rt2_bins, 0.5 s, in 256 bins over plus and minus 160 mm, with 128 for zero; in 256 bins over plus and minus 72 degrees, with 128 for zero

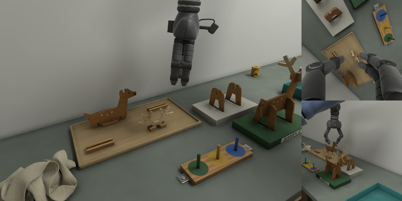R 690 -161 177, 8 11 -99, -55 83 5, 40, tips 0 -32 176, 15 30 178, -15 31 178. Base. Camera 358 310 392, 62 -63 -46, -74 -67 -7

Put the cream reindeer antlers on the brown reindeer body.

0 156 186 121 130 122 175 187 128 128 128 128 128 128 128 128 128 128 128 128
